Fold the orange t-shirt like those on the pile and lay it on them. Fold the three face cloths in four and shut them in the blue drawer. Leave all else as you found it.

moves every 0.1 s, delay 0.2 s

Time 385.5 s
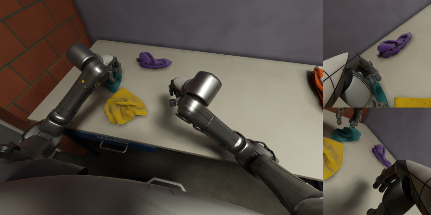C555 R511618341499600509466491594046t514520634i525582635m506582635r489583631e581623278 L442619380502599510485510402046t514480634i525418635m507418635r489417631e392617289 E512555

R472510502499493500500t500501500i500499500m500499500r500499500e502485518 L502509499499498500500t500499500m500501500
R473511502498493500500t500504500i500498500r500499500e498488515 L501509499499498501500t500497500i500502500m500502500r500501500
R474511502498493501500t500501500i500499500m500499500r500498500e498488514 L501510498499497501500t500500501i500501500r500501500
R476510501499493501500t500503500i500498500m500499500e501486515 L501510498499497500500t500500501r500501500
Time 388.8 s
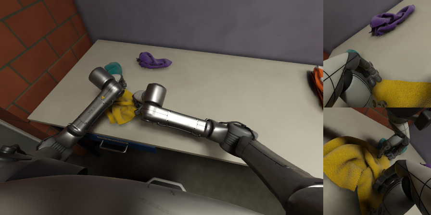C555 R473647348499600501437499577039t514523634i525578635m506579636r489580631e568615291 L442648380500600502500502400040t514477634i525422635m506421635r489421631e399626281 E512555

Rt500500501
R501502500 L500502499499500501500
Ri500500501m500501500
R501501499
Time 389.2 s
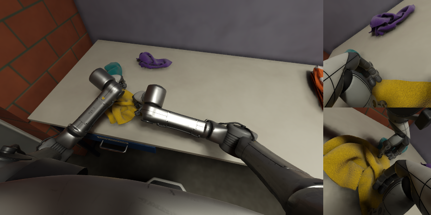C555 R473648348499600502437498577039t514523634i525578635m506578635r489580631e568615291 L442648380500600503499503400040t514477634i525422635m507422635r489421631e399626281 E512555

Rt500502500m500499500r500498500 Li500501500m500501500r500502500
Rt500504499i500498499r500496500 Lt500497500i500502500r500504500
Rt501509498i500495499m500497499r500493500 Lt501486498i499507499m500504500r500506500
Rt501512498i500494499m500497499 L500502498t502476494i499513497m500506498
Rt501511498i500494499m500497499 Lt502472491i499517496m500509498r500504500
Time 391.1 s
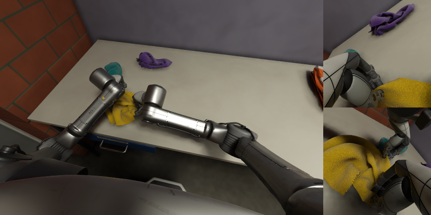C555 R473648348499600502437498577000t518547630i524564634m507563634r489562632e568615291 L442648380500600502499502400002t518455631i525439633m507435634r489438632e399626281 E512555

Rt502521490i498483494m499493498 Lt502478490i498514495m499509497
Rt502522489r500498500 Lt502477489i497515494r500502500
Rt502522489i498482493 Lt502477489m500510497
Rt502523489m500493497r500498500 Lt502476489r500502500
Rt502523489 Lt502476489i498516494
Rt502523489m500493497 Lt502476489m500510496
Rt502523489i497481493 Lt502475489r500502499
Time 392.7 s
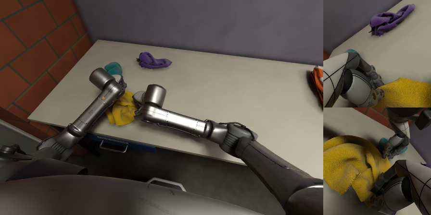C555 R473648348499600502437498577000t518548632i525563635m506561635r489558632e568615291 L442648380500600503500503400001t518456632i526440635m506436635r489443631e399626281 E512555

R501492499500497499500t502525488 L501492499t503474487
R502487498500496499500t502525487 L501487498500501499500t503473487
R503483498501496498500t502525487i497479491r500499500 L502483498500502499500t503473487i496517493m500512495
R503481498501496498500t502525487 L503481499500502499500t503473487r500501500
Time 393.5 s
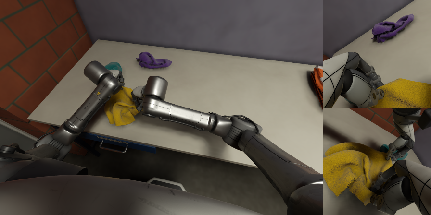C555 R475635347505600504426501567000t518548632i527562636m506560635r489556632e571608296 L444636379504600504497505400001t518456632i523439635m507437636r489444631e398624284 E512555

R512471497503488496500t503526487r500499500 L509470496504500496500t503473487
R514469497502488495500t503526487i495479491 L511469495504500496500t503473486i500519492
R516468497502488495500t503526487 L512468495504499497500t503473486m499512494r500501500
R517468498503488495500t503526486m500490495 L513468496504499497500t503473487
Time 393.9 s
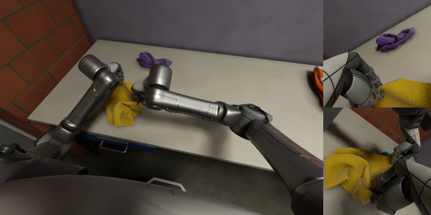C555 R481623347510599510415503553000t518548632i527563636m506560635r489555632e577598303 L448623378510599511497511401001t518455632i523439635m506437636r489444631e399623286 E512555

R518469498503489495500t503526486 L514469496504499497500t503473487
R519470497502489495500t503526486 L515470496504499496500t503473487
R521469498502490495500t503526486 L518469496504498496500t503473487
R524469499503491495500t503526486 L520468496504498497500t503473487e512494520
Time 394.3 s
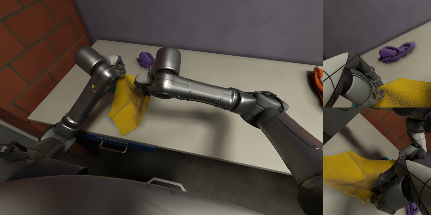C555 R487612346514598516409507540000t518548632i527563636m505560635r489555632e584587307 L453612377514598516499516401001t518455632i524439635m506437636r489445631e402622291 E512555

R527468499503492496500t503526486 L523468496504498497500t503472487
R529467499502492495500t503526487 L526467497504497497500t503472487
R531468500502492495500t503526487 L529468498504497497500t503473487
R533468501502492495500t503526487 L530468498505497497500t503472486m500513494
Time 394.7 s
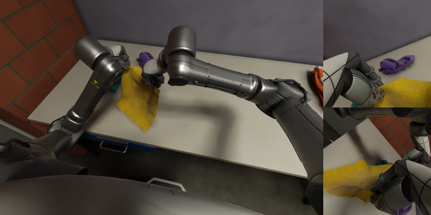C555 R498598347518596523405511529000t518548632i527563636m505560635r489555632e593576309 L463598376518596523504522403001t518455633i524439635m506437636r489445631e409620300 E512555

R535470502503492495500t503526487 L531470498505497497500t503472486
R535473502503492495500t503526487 L532472498504497497500t503472486
R535477501502491495500t503526487 L532476498504497497500t503472486
R535480501502492495500t503526486 L532480498504497497500t503472486
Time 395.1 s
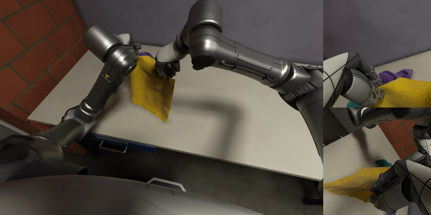C555 R514584348522593531403517516000t518549632i527563636m505560635r489555632e604565307 L477584376522593531510529405001t518455633i524439635m506437636r489445631e421616310 E512555

R535484502502493495500t503526486r500499500 L532485498504497498500t503472486
R534488502501494496500t503526486 L531488499503497499500t503472486e524491513
R534490503500494497500t503526486 L531490500502498499500t503472486e524491513
R534491504500495497500t503526486 L532491500501498499500t503472486e526491511
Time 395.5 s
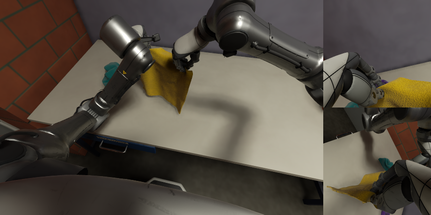C555 R529578350523590536403523506000t518549632i527563636m505560635r489554632e614558302 L491578376523590536516533407001t518455633i524439635m506437636r489445631e433613317 E512555

R535493504500495498500t503526486 L532493501501497499500t503472487e527491510
R535493504500495498500t503526486 L533492501502497499500t503472487
R535494504500495498500t503526486 L533493501502497499500t503472486
R535493504501495498500t503526486 L533494502t503472486i497520492r500501500
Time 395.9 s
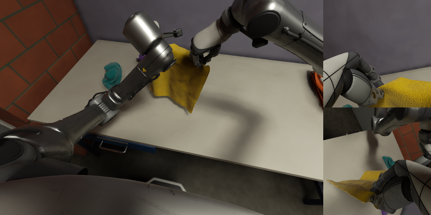C555 R542575352523590538403525499000t518549632i527564636m505560635r489554632e624555295 L503575376523589538519534408001t518455633i524439635m506436637r489445631e444609321 E512555

R536495505501495497500t503526486 L534496502501498500500t503472486
R536497505500495497500t503525486 L533497502501497499500t503472486
R530497504500496498500t503525486 L527498502501497499500t503472486i501521491e519492503
R521498503t503525486 L520499502t503472486m500513494
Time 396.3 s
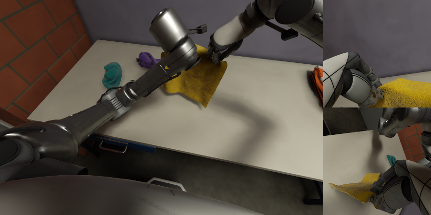C555 R558573355522589541404528492000t518549632i527564636m505560635r489554632e631553287 L517573377522589540523535409001t518455633i519439636m506437636r489446631e457605323 E512555

R510499501500499499500t503525487 L510499501501499500500t503472486
R502499500t503525487 L501500500t503472486
Rt503525487 Lt503472486m499514494
Rt503526487 Lt503472486
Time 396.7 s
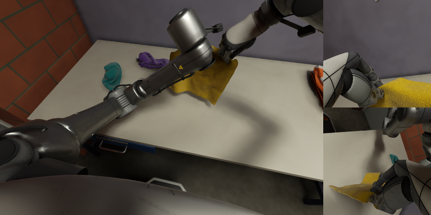C555 R564573356522588541405528490000t518549632i527563636m505560635r489554632e633553285 L523573378522588542525536410001t518455633i522439636m507437637r489446631e460603324 E512555

Rt503526487 Lt503472486
Rt503526487 Lt503471486
Rt503525486 Lt503471486
Rt503525486 Lt503471486r500501500
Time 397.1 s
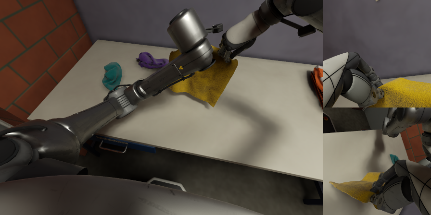C555 R564573356522588541405529490000t519549632i527564636m505560635r489554632e633553285 L523573378522588542525536410000t518455633i522439636m507437637r489446631e460603324 E512555

Rt503525486 Lt503471486
Rt503525486 Lt503471486
Rt503525487i495477491 Lt503471485m499514493
Rt503525487 Lt503471485
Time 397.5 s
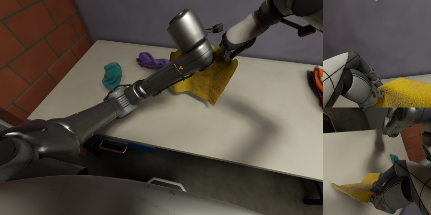C555 R564573356522588541405529490000t518549632i527564636m505560635r489554632e633553285 L523573378522588542525536410000t518455633i522439636m507437637r489446631e460603324 E512555

Rt503526487 Lt503471485
Rt503526487 Lt503471485
Rt503526486m500490495 Lt503471486
Rt503526486 Lt503471486
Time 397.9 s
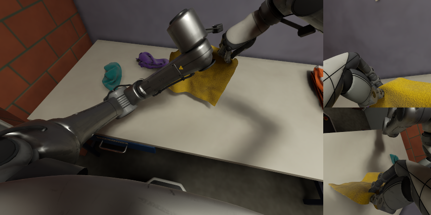C555 R564573356522588541405529490000t518549632i529562636m505560635r489554632e633553285 L523573378522588542525536410000t518455633i522439636m507437637r489446631e460603324 E512555

Rt503526486 Lt503471485
Rt503526486 Lt503471485
Rt503526486 Lt503471485
Rt503526486 Lt503471485
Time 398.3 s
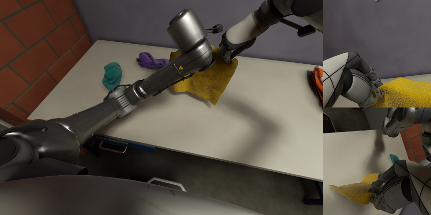C555 R564573356522588541405529490000t518549632i529562636m505560635r489554632e633553285 L523573378522588542525536410000t518455633i522439636m507437637r489446631e460603324 E512555

Rt503526486 Lt503471485
Rt503526486 Lt503471485
Rt503526486 Lt503471486
Rt503526486 Lt503471486
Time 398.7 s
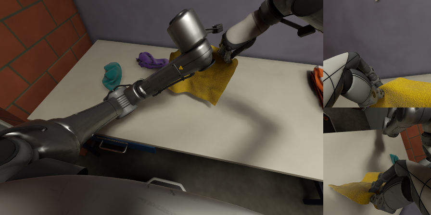C555 R564573356522588541405529490000t518549632i529562636m505560635r489554632e633553285 L523573378522588541525536410000t518455633i522439636m507437637r489446631e460603324 E512555

Rt503526486 Lt503471485
Rt503526486 Lt503471485
Rt503526486 Lt503471485
Rt503526486 Lt503471485
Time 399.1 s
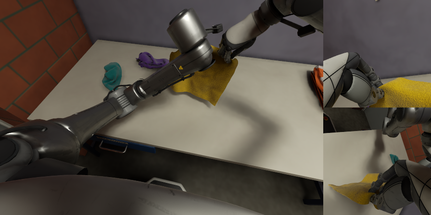C555 R564573356522588541405529490000t518549632i529562636m505560635r489554632e633553285 L523573378522588541525536410000t518455633i522439636m507437637r489446631e460603324 E512555

Rt503526486 Lt503471485
Rt503526486 Lt503471485
Rt503526486 Lt503471485
Rt503526486 Lt503471485
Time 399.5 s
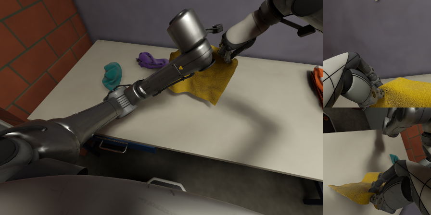C555 R564573356522588541405529490000t518549632i529562636m505560635r489554632e633553285 L523573378522588542525536410000t518455633i522439636m507437637r489446631e460603324 E512555

Rt503526486 Lt503471485
Rt503526486 Lt503471485
Rt503526486 Lt503471485
Rt503526486 Lt503471485
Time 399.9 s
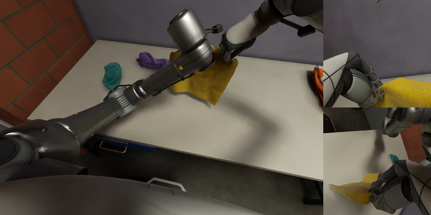C555 R564573356522588541405529490000t518549632i529562636m505560635r489554632e633553285 L523573378522588541525536410000t518455633i522439636m507437637r489446631e460603324 E512555

Rt503526486 Lt503471485
Rt503526486 Lt503471485
Rt503526486 Lt503471485
Rt503526486 Lt503471485
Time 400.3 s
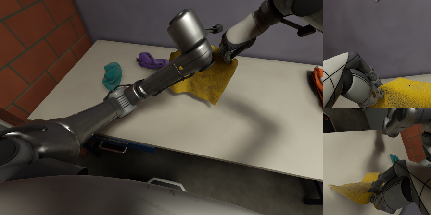C555 R564573356522588541405529490000t518549632i529562636m505560635r489554632e633553285 L523573378522588541525536410000t518455633i522439636m507437637r489446631e460603324 E512555

Rt503526486 Lt503471485
Rt503526486 Lt503471485
Rt503526486 Lt503471485
Rt503526486 Lt503471485
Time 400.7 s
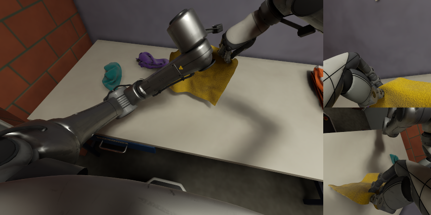C555 R564573356522588541405529490000t518549632i529562636m505560635r489554632e633553285 L523573378522588541525536410000t518455633i522439636m507437637r489446631e460603324 E512555

Rt503526486 Lt503471485
R502500503t503526486 L500500504t503471485
R506501509t503526486 L503501511t503471485
R511503516t503526486 L506503519t503471485
R514505520t503526486 L508505524t503471485
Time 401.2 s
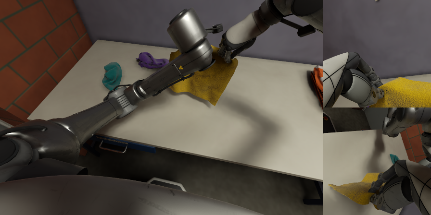C555 R565574358522588541405528490000t518549632i529562636m505560635r489554632e633553285 L524574380522588541524536410000t518455633i522439636m507437637r489446631e461603324 E512555

R515507520t503526486 L507506524t503471485
R513507517t503526486 L505506521t503471485
R511507513t503526486m501489495 L503507517t503471485e495495505
R509508509t503526486 L501507513t503471486e491495506
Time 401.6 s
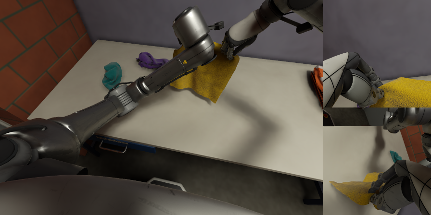C555 R571577366521589541405528490000t519549632i529562636m505560635r489554632e631554286 L528577390522589541524536410000t518455633i523439636m507437637r489446631e462601325 E512555

R506508505t503526486 L498507509t503471486e490496505
R505508502t503526487 L497507506t503471485e489497504
R502509497t503526486 L495508501t503471485e490500501
R499510492499500499500t503526486r500499500 L492508495499499500500t503471485
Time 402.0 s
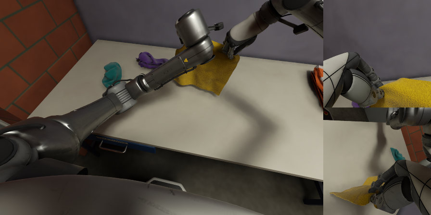C555 R573579370521589541404528490000t519550632i529562637m506561636r489554632e631556287 L530580393522588541524536410001t518455633i523440636m507437637r489446631e459599327 E512555

R496510487t503526486 L489509490t503471485
R494511483498500500500t503526486 L487510486499499501500t503471485
R492511480t503526486 L486511483t503471485
R492511479t503526486 L485511482499499501500t503470485
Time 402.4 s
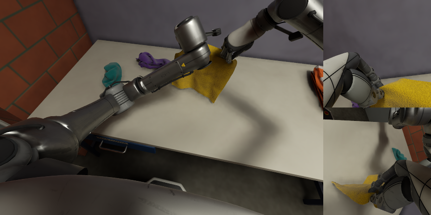C555 R571584367521589541404528489000t519550632i530563637m506561636r489553632e632559285 L528585390522589540524535409001t518455633i523440636m507437637r489446631e456603325 E512555

R492512480498500499500t503526486 L485511483498499501500t503470485
R492512481497500500500t503526486 L486511484498499501500t503470485
R492512481497500500500t503526486 L487510484498498501500t503470485e492509494
R493511481497499500500t503526486 L487510484497498501500t503470485
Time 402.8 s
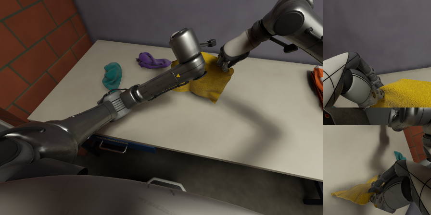C555 R567589359520590539404527488000t519550632i530563637m506561636r489553632e634562282 L524589383521590539524534409001t518455633i523440636m507437637r489446631e453608321 E512555

R493511481496499500500t503526486 L486511484497498501500t503470485e497512490
R492512481496499500500t503526486 L486511484497498501500t503470485e499514487
R492512481496499500500t503526486 L487511484497498502500t503470485
R493512481497499500500t503526486 L487512484497498502500t503470485
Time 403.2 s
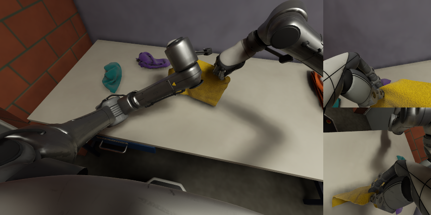C555 R563594352519592536404525486000t519550632i530563637m506561636r489553632e635565280 L520594375520591536525530408001t518455633i523440636m507437637r489446631e451613316 E512555

R493513481497499500500t503526486 L487512484497498501500t503470485
R493513482496499500500t503526486 L487512485497498502500t503470485
R493514482495499501500t503526486 L487513486497498502500t503470485
R493514483496500501500t503526486 L488513486497499502500t503470485
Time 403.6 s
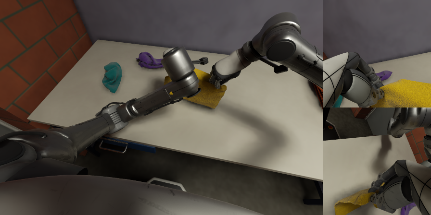C555 R560599345517593533404523484000t519550632i530563637m506561636r489553632e635568278 L516600368518593532526527407001t518456633i523440636m507437637r489446631e450618312 E512555

R493514483496500500500t503526486 L488513486497499502500t503470485
R493515483496499500500t503526486 L487513486497498502500t503470485
R493515483496499501500t503525486 L487514486496498502500t503470485e501514482
R494515482496499501500t503525486 L488514486496499502500t503470485e507517475
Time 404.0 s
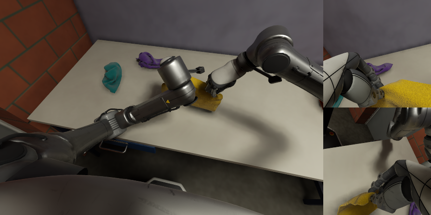C555 R556605338515595528404520482000t519550632i530563637m506561636r489553632e635572276 L513606362515595528526524406001t518456633i523440636m507437637r489446631e447622307 E512555

R494514482496499501500t503525486 L489513485497499502500t503470485e509518473
R493514483496500501500t503525486 L488513485497498502500t503470485e508516474
R493515483496500501500t503525486 L487514486497498503500t503470485e506514475
R493514483496499501500t503525486 L488514486497499503500t503470485e505512476
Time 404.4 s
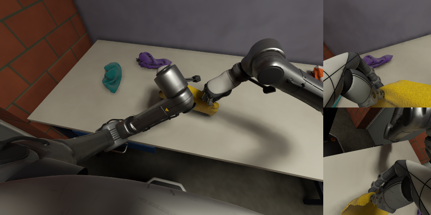C555 R552611332512597523403516480000t519550632i530563637m506561636r489553632e635576274 L509612355513596523526519405001t518456633i523440636m507437637r489446631e451630296 E512555

R493515482496499500500t503525486 L488514485496499502500t503470485e503511478
R494515483496499500500t503525486 L488513485496498502500t503470485e502510479
R495512485496499501500t503525486 L489511488497498502500t503470485e501507482
R496509488t503525486 L491508491t503470485e500505487
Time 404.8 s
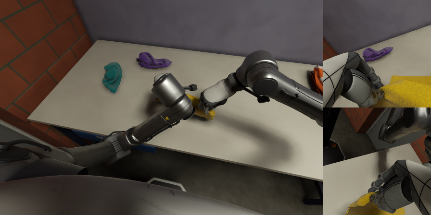C555 R549618325509598519403513479000t519550632i530563637m506561636r489553632e635581272 L506618349510598518526515405001t518456633i523440636m507437637r489446631e452635286 E512555

R498506492498500500500t503525486 L493505495499499501500t503470485e499503493
Rt503525486 Lt503470485
Rt503525486 Lt503470485
Rt503525486 Lt504470485
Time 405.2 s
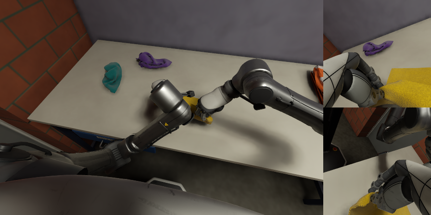C555 R547621322507598516403511478000t519550632i530563637m506561636r489553632e635583270 L504622345509598515527512404001t518456633i523441635m507437637r489446631e453636282 E512555

Rt503525486 Lt504470485
Rt503525486 Lt504470485
R500500499t503525486 L497499502t503470485
R499500502499500499500t503525486 L499499503500500501500t503470485
R499500504498500499500t503525486 L500499504t503470485
R498500505t503525486 L500499504499501501500t503470485
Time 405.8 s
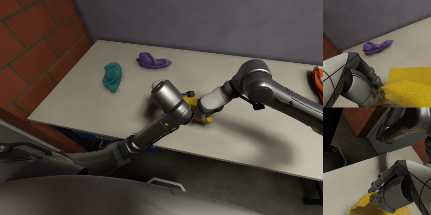C555 R547621322507599515403511478000t519550632i530563637m507560636r489553632e634583271 L504622346508599515527512404001t518456633i523440636m507437637r489446631e453636282 E512555

R498500503t503525487 Lt503470485
R499499500t503525487 Lt503470485
Rt503525487m499489495 Lt503470485
Rt503525487 Lt503470485
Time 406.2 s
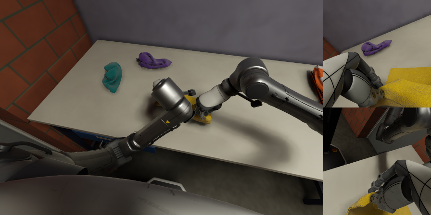C555 R546621324508599514403511478000t519550632i530563637m507560635r489553632e633583273 L505622346507599514525511404001t518456633i523440636m507437637r489446631e454636283 E512555

Rt503525486 L499499500t503470485
Rt503525486i491477490 Lt503470485
Rt503525486 Lt503470485
Rt503525486 Lt503470485
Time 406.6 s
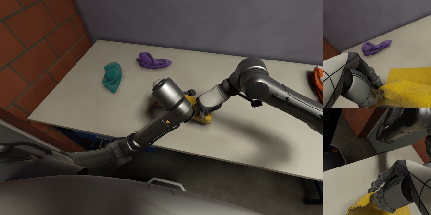C555 R546621324508599514403511478000t519551632i529563637m506556634r489553632e633583273 L505622346507599514525512404001t518456633i523440636m507437637r489446631e454636283 E512555

Rt503525487 Lt503470485
Rt503525487 Lt503470485
Rt503525487 Lt503470485
Rt503525486 Lt503470485
Rt503525486m500494497 Lt503470485
R500500501499500500500t503525486 L499500501t503470485
R501500505t503525486 L500500504500499500500t503470485
R503502509499499501500t503525486 L502502508499499500500t503470485
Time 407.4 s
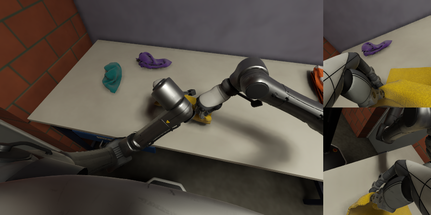C555 R546621324508599514403511478000t519551632i528564637m506554633r489553632e633583273 L505622347507599514526512404001t518456633i523440636m507437637r489446631e454636284 E512555

R504503513t503525486 L504503511499499501500t503470485
R505505514499499501500t503525486 L504505513499499501500t503470485
R505505514499499500500t503525486 L504505513499499500500t503470485
R504505514499499500500t503525486 L504505512499499500500t503470485
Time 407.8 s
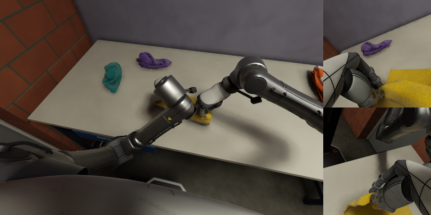C555 R548623329506599512403509476000t519551632i528564637m506554633r489553632e632583275 L506623351506599513527511404001t518456633i523440636m507437637r489447631e456634286 E512555

R504506513499498500500t503525487 L503506511499499501500t503470485
R504507513499499501500t503525487 L503507511499499501500t503470485
R504508513499499501500t503525487r500499500 L503508511499499500500t503470485
R504509513499499500500t503525486i493475489 L503509511499500500500t503470485
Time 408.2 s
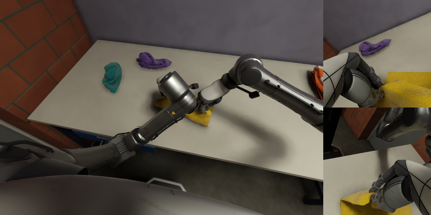C555 R551626335505599510404508474000t519551632i528564637m506553633r489553632e630583277 L508626356505599511528509404001t518456633i523440636m507437637r489447631e458633288 E512555

R504510513499499500500t503525486 L503510511499500501500t503470485
R504510512499499500500t503525486i492475490 L502510510499499501500t503470485
R504510511498499501500t502524487i488479491 L503510510499499500500t503470485
R504510510t502524487 L503511509499499500500t503470485
